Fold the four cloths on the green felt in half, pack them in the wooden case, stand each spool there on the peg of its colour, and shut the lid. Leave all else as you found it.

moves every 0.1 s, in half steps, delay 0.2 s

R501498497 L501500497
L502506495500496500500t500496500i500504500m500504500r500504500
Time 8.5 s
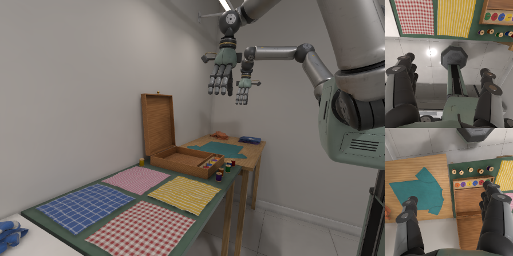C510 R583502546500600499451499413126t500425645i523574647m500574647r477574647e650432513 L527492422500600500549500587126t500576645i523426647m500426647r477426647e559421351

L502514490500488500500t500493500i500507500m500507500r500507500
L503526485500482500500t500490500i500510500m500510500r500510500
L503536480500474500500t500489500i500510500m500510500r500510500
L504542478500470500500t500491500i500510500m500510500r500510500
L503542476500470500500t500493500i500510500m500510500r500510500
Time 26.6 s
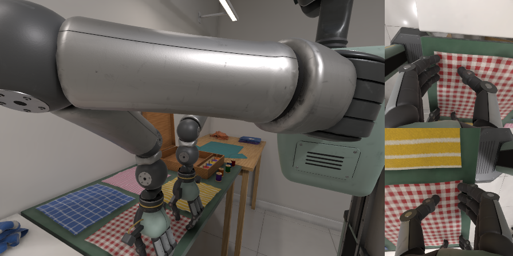C510 R497603395501600499588499453035t500473644i523526646m500525647r477525647e522491452 L476604355501600499412501547035t500527645i523474647m500474647r477474647e458493296

Rm500501500
Rt500500501i500499500m500499500r500498500 Lt500500501i500502500m500502500r500502500
Rt500503501i500495500m500495500r500495500 Lt500497501i500505500m500505500r500505500
Rt500504500
Ri500495500m500495500r500495500 Lt500496501i500505500m500505500r500505500
Rt500499500i500495500m500495500r500495500 L506506499499502498500t500496500i500505500m500505500r500505500
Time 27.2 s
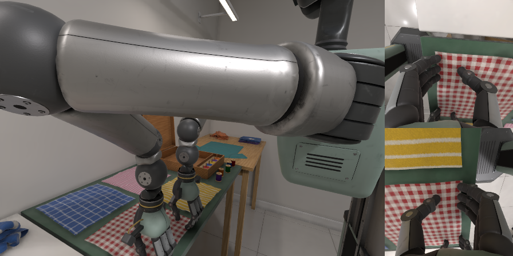C510 R497603396501600500588499453032t500474645i523524646m500524647r477523647e522491452 L475604355501600499412501547032t500526645i523477647m500477647r477477647e459493295

Rt500499500i500495500m500495500r500495500 Lt500495500i500505500m500505500r500505500
Ri500495500m500495500r500495500 Lt500501500i500505500m500505500r500505500
Ri500495500m500495500r500495500 Li500505500m500505500r500505500
Rt500499500i500495500m500495500r500495500 Li500505500m500505500r500505500
Ri500495500m500495500r500495500 Li500505500m500505500r500505500
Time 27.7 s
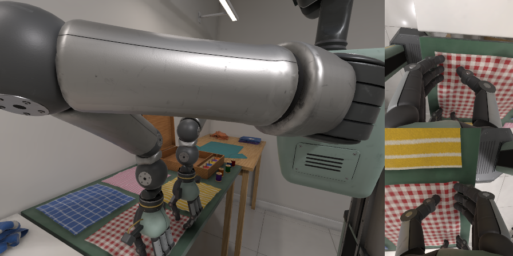C510 R497603395501600499588499453027t500473644i523518647m500517647r477516647e522491452 L475604355500600500412500547024t500525645i523484647m500484647r477484647e459493295

Ri500495500m500495500r500495500 Li500505500m500505500r500505500
Rt500499501i500495500m500495500r500495500 Li500505500m500505500r500505500
Ri500495500m500494500r500495500 Lt500500501i500505500m500505500r500506500
Ri500495500m500494500r500495500 Li500506500m500506500r500506500
Ri500495500m500494500r500494500 Li500506500m500506500r500506500
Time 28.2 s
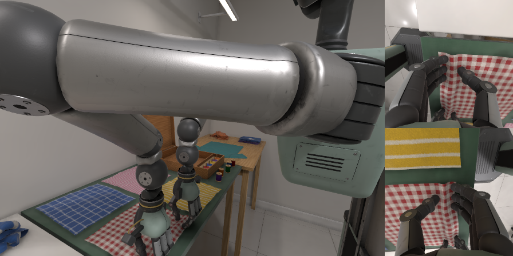C510 R497603395502600499588498453023t500472645i523512647m500512647r477509647e522491452 L476604355501600499412501547019t500527645i523490647m500490647r477490647e459493295

Rt500499500i500495500m500494500r500494500 Li500506500m500506500r500506500
Ri500494500m500494500r500494500 Li500506500m500506500r500506500
Ri500494499m500494499 Lt500486496i500507497m500507497r500507497
Ri500494499m500494499 Lt500473489i500512493m500512493r500513493
Rt500513497i500494497m500494497r500493497 Lt500464482i500516490m500516490r500516490
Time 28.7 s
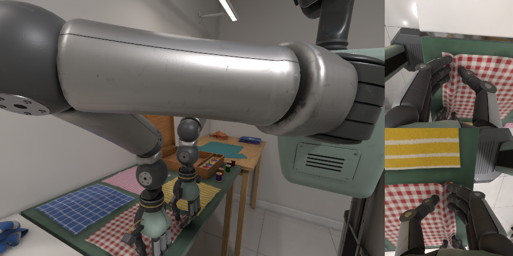C510 R498603395502600499588498453017t500471645i523505647m500505647r477502647e522491452 L476604355501600499412501547011t500527645i523498647m500498647r477498647e459493295

Rt500525491i500490494m500489494r500487493 L504502498t500472485m500514492r500513493
Rt500534485i500486491m500485491r500482490 Lt500474486i500508496
Ri500487493m500487493r500487492
Rt500524488i500492497m500485493r500492495 Li500502500m500517492
hold
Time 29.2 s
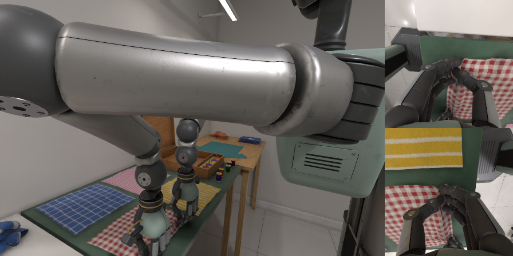C510 R497604395501600499588498453000t500484641i523491640m500500644r477490641e522491452 L475605355501600499412501547000t500515642i523514638m500499645r477509641e458494296

Rt500522488m500483492
Rt500523488i500499500 Lm500518492r500507496
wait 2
Ri500499500 Lt500476487m500519491r500508496
Rm500482492
hold
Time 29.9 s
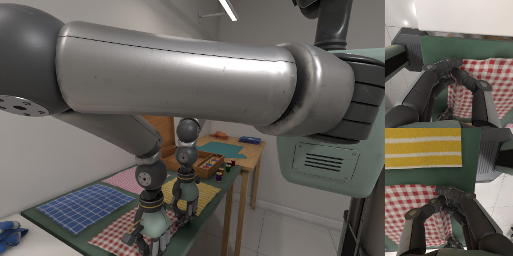C510 R497604395502600499588498453000t500485641i523485638m500500645r477489641e522491452 L476604355501600499412502548000t500513642i523515638m500498646r477509642e458493296

Lr500508495
hold
hold
hold
L501502497
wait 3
R504494503 L499494498
R502486504 L497486499
R497476508 L494476501t500477487
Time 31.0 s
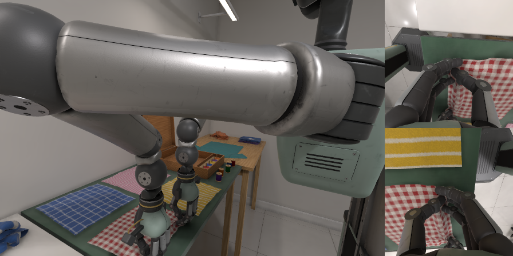C510 R497604395502600499588498453000t500485642i523484638m500500645r477489641e522491452 L476604355502600499412502548000t500513642i523515638m500497646r477509643e459493296

R494468510m500481490 L493468504m500522489
R492468511t500521488 L491466505
R490468512 L489468506t500478487
R489468513 L485468506
R485470515 L483470507
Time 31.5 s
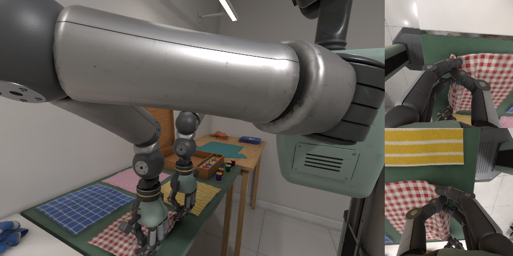C510 R495597396502600499589498454000t500487641i523484638m500502647r477490641e523487453 L474597356502600499412502548000t500511641i523515638m500496648r477509642e459490295

R483472515 L480472508
R481474516 L478474509
R480478517 L478478509e500482509
R478480518 L479478511
R478482518 L475480513
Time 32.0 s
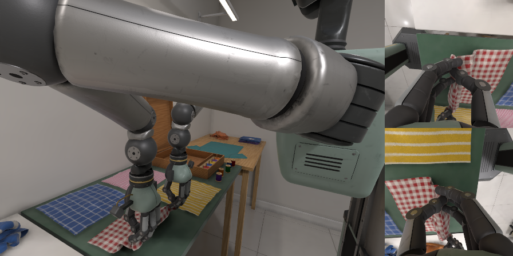C510 R490590399502600499589498454000t500487641i523484638m500502647r477490642e524483454 L468590359502600499412502548000t500511641i523515638m500496648r477509642e459486295

R478484518 L474484511
R474484520 L472484512
R474484520 L472484515
R475488522 L472488515
R475492522e498492492 L472492515
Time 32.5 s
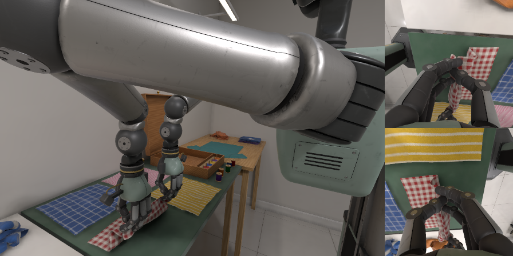C510 R482585403502600499589498454000t500487641i523484638m500502647r477490642e524480454 L461586363502600499412502548000t500511641i523515638m500496648r477509642e459483297

R474496520 L472496512
R476500519 L474500511
R476508519 L474506511
R477512521 L472510512
R481512519 L476512510
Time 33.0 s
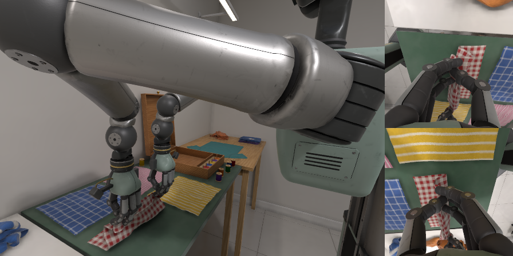C510 R474585407502600499588498453000t500487641i523484638m500502647r477490642e524479452 L453585367502600499412502548000t500511641i523515638m500496648r477509642e459482301

R483512515 L482512509
R489510513 L487510505
R494508510 L490506503
R499504507 L496502500
hold
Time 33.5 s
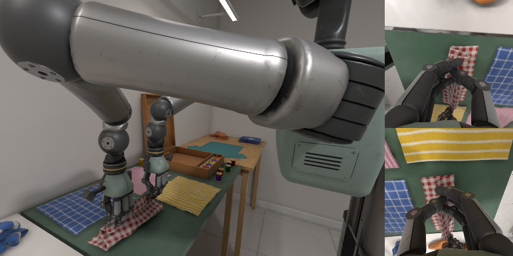C510 R469588410502600498588497453000t500487641i523484638m500502647r477490642e522482450 L448589370502600499412502548000t500511641i523515638m500496648r477509642e458484305

hold
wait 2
R512496501 L510498493
R521496496 L519496488
R528494490 L527494482e503492492
R534496487 L532496479e503492487
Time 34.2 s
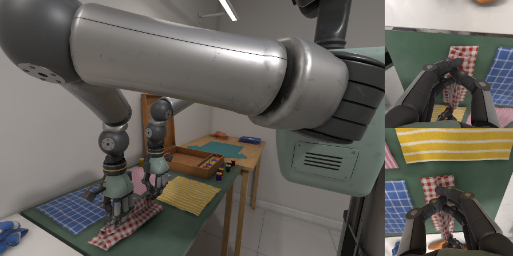C510 R470589410502600499589497454000t500487641i523484638m500502647r477490642e522482450 L448589370502600499412502548000t500511641i523515638m500496648r477509642e458485305

R537498485 L534496478e502498483
R537498485 L534498478
R537500485 L532500479
R536502486 L532502479
R532506488 L530504480
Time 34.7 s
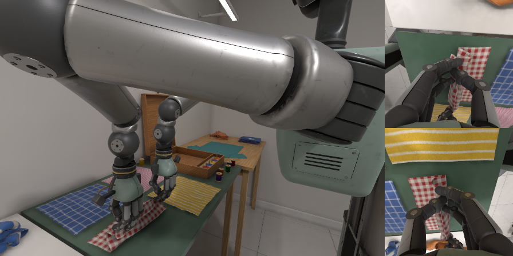C510 R478588405502600499589498454000t500487641i523484638m500502647r477490642e523481452 L457589365501600499412501548000t500511641i523515638m500496648r477509642e459483301

R528506490 L525506483
R523504493 L519506485
R519504497 L515504490
hold
hold
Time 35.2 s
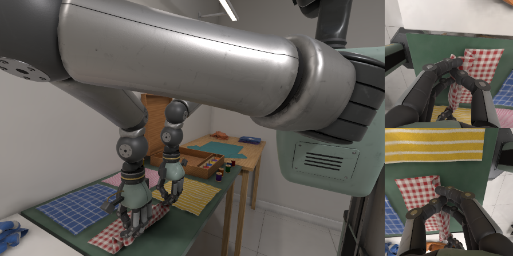C510 R484590401502600499588498453000t500487641i523484638m500502647r477490642e524482453 L463591361502600499412502548000t500511641i523515638m500496648r477509642e459485297

hold
hold
R502498504498502496500 L500498496495498496500
R503498505494502489500 L500500496493498490500
R502502508492500484500 L499502498490500485500
R498506510490500480500 L497504499487500480500
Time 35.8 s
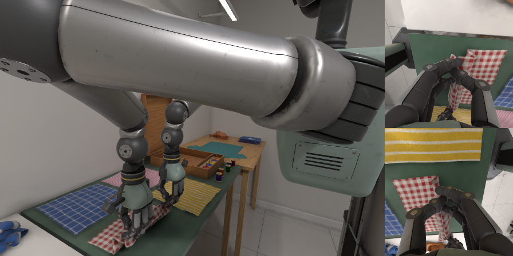C510 R485590401504600497588495453000t500487641i523484638m500502647r477490642e524483453 L463591361504600498412505547000t500511641i523515638m500496648r477509642e459485298

R497508508489500479500 L497506499486498478500
R496510509488502477500 L496508497486498478500
R495512512489502479500 L495510498487500480500
R494514514489500479500 L494514501487500480500
R490518516489500479500 L488518504487498480500
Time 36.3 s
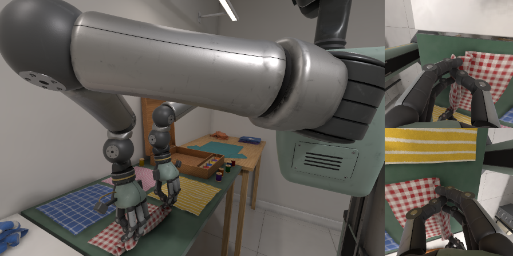C510 R483592402523596487585474455000t500488641i523484638m500502647r477490642e522487451 L463593361523597487415526546000t500511641i523515638m500496648r477509642e458487306

R487522518489500479500 L481522507487498480500
R483520520491500482500 L480520508488500481500
R481518519494502488500 L480518508491500487500
R481512519498502492500 L478514509495498494500
R482510518 L480510508
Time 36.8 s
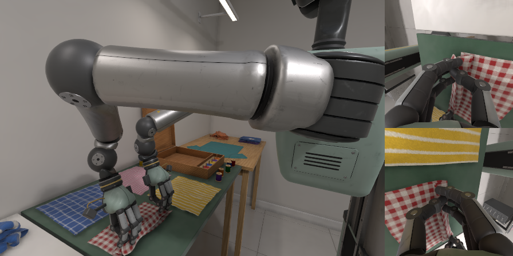C510 R479598404540589477579454459000t500488641i523484638m500502647r477491642e517495439 L458598364540589478422546543000t500511641i523515638m500496648r477509642e457493322

R484508517 L480506506
R486506516 L482506505
R489502514 L487504505
R493498513501500502500 L490502503
hold
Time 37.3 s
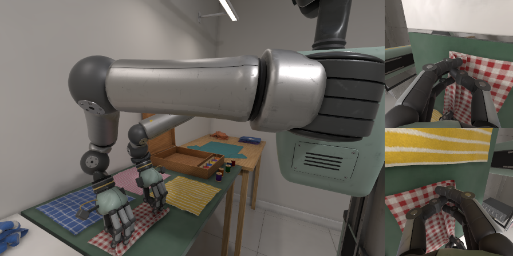C510 R473601408542587476578452459000t500488641i523484638m500502647r477491642e515502427 L453601367542588477423548542000t500511641i523515638m500496648r477509642e459496332

L500498496
hold
hold
R502500508 L496498497
R498500510 L491498500
R498498510 L488498504
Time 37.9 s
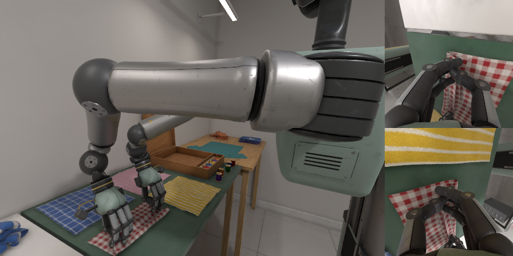C510 R472601408542588476578452460000t500488641i523484638m500502647r477491642e515502426 L452601368542588477423548542000t500511641i523515638m500496648r477509642e459497334

Re501500497 L487498505
L492498502
hold
hold
hold
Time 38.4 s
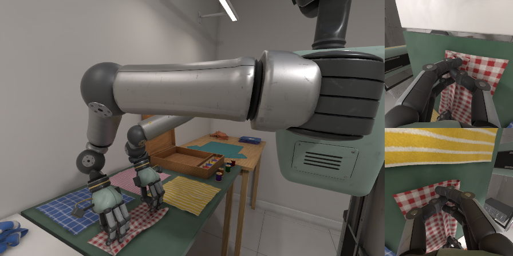C510 R471601409542588476578452460000t500488641i523484638m500502647r477491642e514502425 L449602370542588477423548542000t500511641i523515638m500496648r477509642e460498338

R506486503505502504500 L503484492501500506500
R509472504507504510500 L504468491503500510500
R515456503509504513500 L508454489506498515500
R517446502511502517500 L511446487508498520500
R516440501512502519500 L513440486511498521500
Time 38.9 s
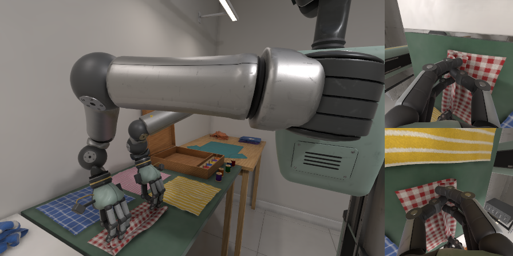C510 R471597409537590479580457458000t500488641i523484638m500502647r477491642e515498429 L449598369537590479421543543000t500511641i523515638m500496648r477509642e459495333

R517440498512504519500 L515440485510498520500e500452435
R517442498511502517500 L513442486509498518500
R517442498510502515500 L512442489507498517500t500478487
R517442498509502513500 L514440488506498515500e510456459
R519440497510502515500 L516440487507498514500e515448459
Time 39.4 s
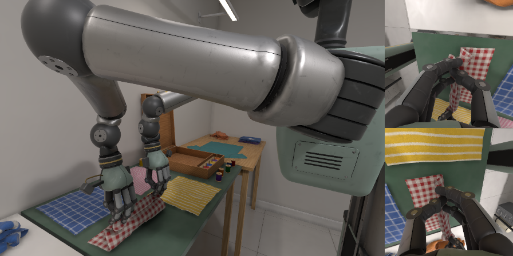C510 R474582407521597488586476454000t500488641i523484638m500502647r477491642e521483447 L453583367520597488414524546000t500511641i523515638m500496648r477508642e458482313

R521442496510502515500 L516442487507500514500e515456459
R522442495509502513500 L518442486507500514500e516466460
R521442496507502510500 L516444487504498512500
R521444496504500507500 L516444487502498508500
R519444497503500505500 L516444487503498505500e518462477
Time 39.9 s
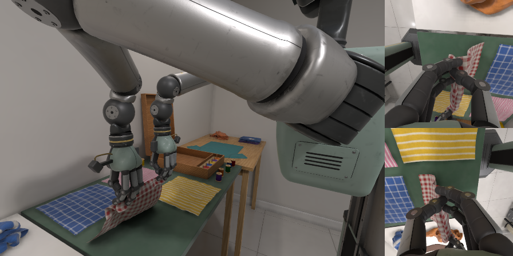C510 R478567405507600496588492453000t500488641i523484638m500502647r477491642e526471453 L457568365507600496412508547000t500510641i523515638m500496648r477508643e462470301

R521446496504502503500e518454495 L519446488502498504500e521454480
R521450496504502503500e520448490 L519450488500500504500e519464484
R518458495e519460493 L516458487500500504500e515478485
R515468499501502502500 L511468490e510486488
R512478501501502502500 L508476494501498502500e507490492
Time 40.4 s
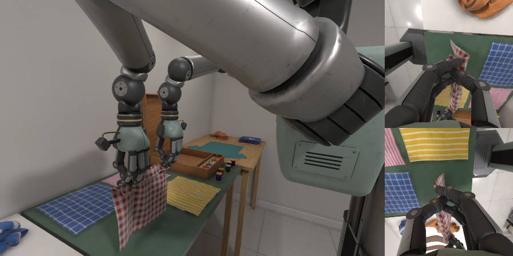C510 R482553403503600499588497453000t500488641i523484638m500502647r477491642e532459453 L461554363502600498412503548000t500510641i523515638m500496648r477508643e467461295

R506488503
R505494504 L503494496
hold
hold
hold
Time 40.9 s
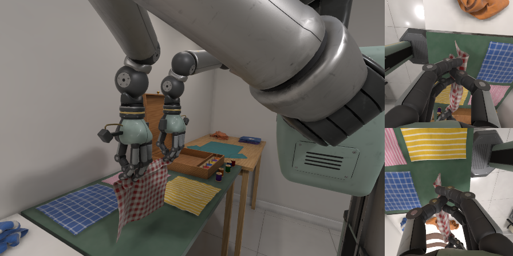C510 R483550402502600499588498452000t500488641i523484638m500502647r477491642e534456453 L462550362501600499412502547000t500510641i523515638m500496648r477508643e469458292

hold
hold
hold
hold
hold
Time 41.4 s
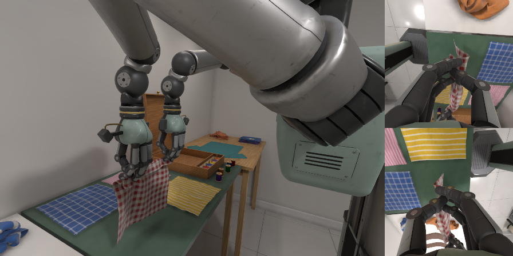C510 R483550402502600499588498452000t500488641i523484638m500502647r477491642e534456453 L462550362501600499412502547000t500510641i523515638m500496648r477508643e469458292

hold
hold
hold
hold
hold
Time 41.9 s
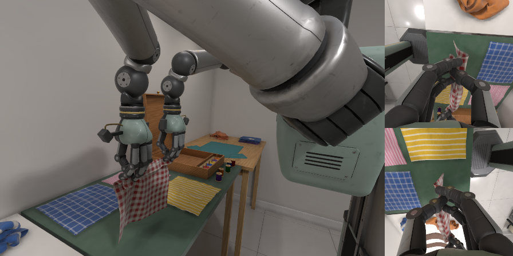C510 R483550402502600499588498452000t500488641i523484638m500502647r477491642e534456453 L462550362501600499412502547000t500510641i523515638m500496648r477508643e469458292

hold
hold
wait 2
R503508505 L501510497
R504520507 L499520498
R500530509 L497530499
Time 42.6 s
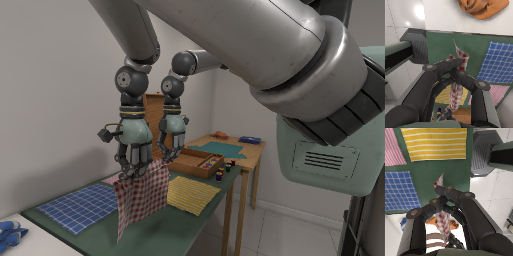C510 R483550402502600499588498452000t500488641i523484638m500502647r477491642e534456453 L462550362501600499412502547000t500510641i523515638m500496648r477508643e469458292

R497536511 L494536501
R491536514 L488536504
R488534515 L483532507
R482532518 L478530509
R477530521 L474530511
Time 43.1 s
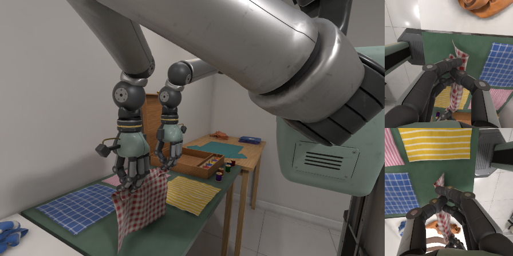C510 R481559403502600499588498452000t500488641i523484638m500502647r477491642e531461453 L459560363501600499412502547000t500510641i523515638m500496648r477508643e466462295

R474528525 L471528513
R473528525 L470528516
R473528525 L468528517
R473528525 L467528515
R474528525 L471528513e493512531
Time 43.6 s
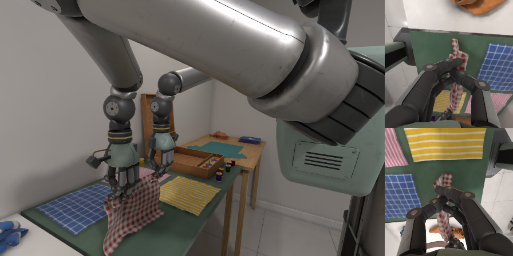C510 R473567408502600499588497452000t500488641i523484638m500502647r477491642e528466452 L452568368502600499412502547000t500510641i523515638m500496648r477508643e463467301

R474530525 L471528513
R476530524503500501500 L472528510
R478530523 L474530511
R478528523 L473530509
R478530523 L472530510
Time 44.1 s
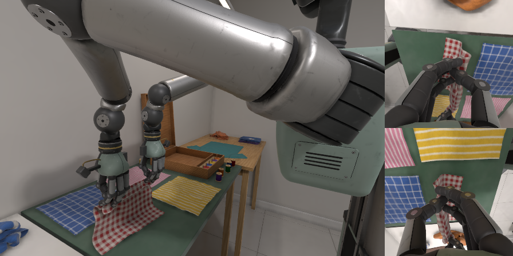C510 R465575412502600499588497453000t500488641i523484638m500502647r477491642e524473448 L443576372501600499412502547000t500510641i523515638m500496648r477508643e461471308

R476530524 L472530512e491532527
R477530525 L474530511e491540525
R478530523 L473530509e493536526
R480530522 L473528509
R482526521 L477526507
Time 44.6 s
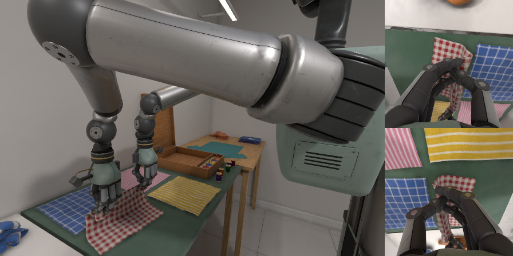C510 R457584417502600499588497453000t500488641i523484638m500502647r477491642e520480444 L436584377501600499412502548000t500510641i523515638m500496648r477508643e459478315

R485520519 L480522506
R490514516 L485516501
R494510514e495524494 L488510499
Re496520497
R505500509
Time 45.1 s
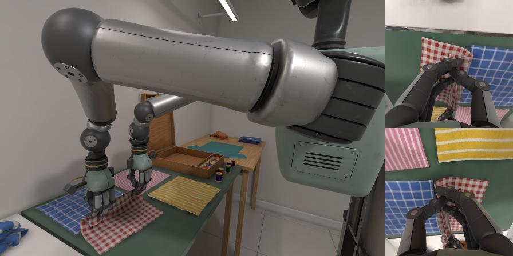C510 R452590420502600499588497453000t500488641i523484638m500502647r477491642e518487440 L430591380501600499412502548000t500510641i523515638m500496648r477508643e458484321

L500498496
hold
R506500508
R507504505503504501500 L499502494
R512508501 L498506492500500500500
R515510494500506500500 L499510489500502500500
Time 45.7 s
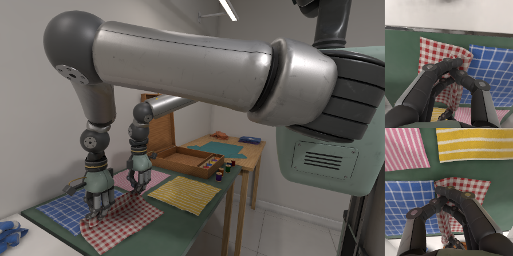C510 R452591420502600499588498453000t500488641i523484638m500502647r477491642e518488440 L430591380501600499412501548000t500510641i523515638m500496648r477508643e458484321

R518514491500508500500 L501514488498504501500
R520516492500508500500 L503516487498504501500
R520514492501508502500 L503514489498504501500
R520514490 L505512488500504500500
R520512490500506500500 L504512487500504500500e497518490
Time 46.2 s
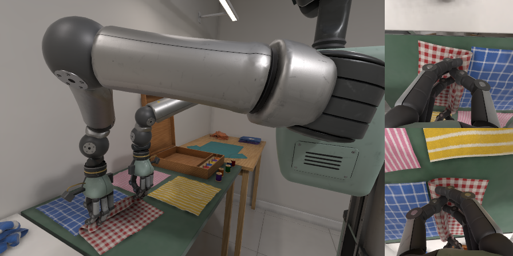C510 R455595416501600499585499448000t500488641i523484638m500502647r477491642e518490442 L430596378501600499414502552000t500510641i523515638m500495648r477508643e458486321

R520512487500508500500 L506512486500504500500e497520490
R523512488502508499500 L508512485499504503500e497518486
R523512488502508499500 L512510485499506503500
R523510488500508500500 L513510482498506501500
R523508488500506500500 L513508482500504500500
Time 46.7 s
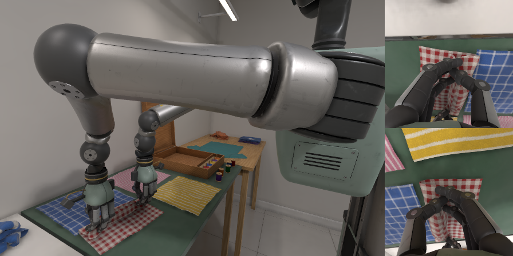C510 R459599412501600500583499444000t500488641i523484638m500502647r477491642e518492443 L432599376501600499417501556000t500510641i523515638m500495648r477508643e457489318

R523510488500506500500 L516508483500504500500
R521508489500506500500 L516506483500504500500
R520506492500506500500 L514506484500504500500
R518504495 L510506488
R512504498502504499500 L506502490498500501500
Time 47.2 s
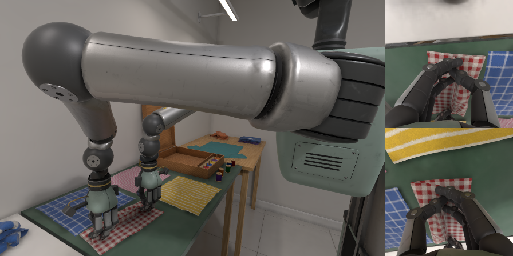C510 R464601408501600499580499440000t500488641i523484638m500502647r477491642e519494444 L436602372501600499420501560000t500510641i523515638m500495648r477508643e457490314

L504500491498500501500
L502498495
R506498503
hold
hold
R505502504 L500500496
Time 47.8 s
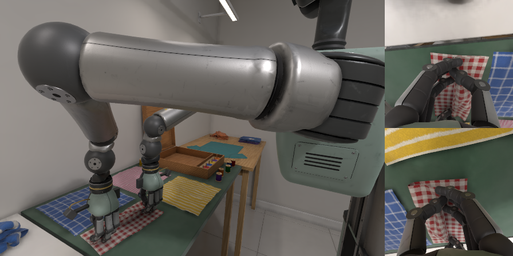C510 R465602407501600500579499439000t500488641i523484638m500502647r477491642e519495444 L437603371501600499421501561000t500510641i523515638m500495648r477508643e457491313

L500502496
R506502503
R507502505 L500500496
hold
hold
